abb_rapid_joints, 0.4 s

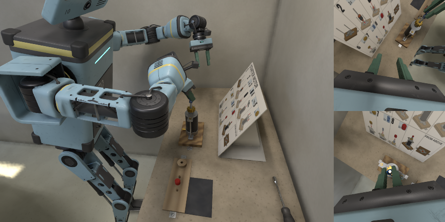R joints 99 18 -88 109 -118 77 58, 458 33 220, 38 26 -89, 57 -82 0, 14. L joints 84 55 -57 91 -80 84 -44, 528 277 271, 12 -50 -86, -97 -22 0, 43. Torso joints 488. Base. Camera 455 -745 695, -11 81 -57, 99 8 -9
T_ROB_R: MoveAbsJ [98.8,18.5,-88.0,109.2,-118.1,76.7,58.2], vmax, fine, tool0;
T_ROB_R: g_MoveTo 14.3;
T_ROB_L: MoveAbsJ [84.4,54.7,-57.2,90.9,-80.3,83.8,-44.1], vmax, fine, tool0;
T_ROB_L: g_MoveTo 42.7;
Set_torso [487.6];
Set_base [0.0,0.0,0.0];

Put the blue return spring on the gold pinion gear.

T_ROB_R: MoveAbsJ [96.9,18.5,-89.4,108.8,-120.5,75.4,58.4], vmax, fine, tool0;
T_ROB_R: g_MoveTo 0.0;
Set_base [-0.1,0.2,0.0];
